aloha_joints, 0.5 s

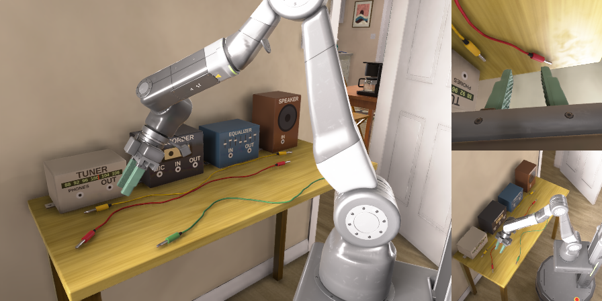R joints -6 28 87 36 45 -68, 588 95 103, 35 46 -82, -79 61 0, 36. Torso joints 319. Camera 75 656 446, 38 -86 -33, -91 -41 1
[-0.102, 0.494, 1.523, 0.633, 0.783, -1.195, 0.33, 0.319]

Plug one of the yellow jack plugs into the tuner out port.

[-0.102, 0.485, 1.516, 0.624, 0.796, -1.182, 0.33, 0.289]
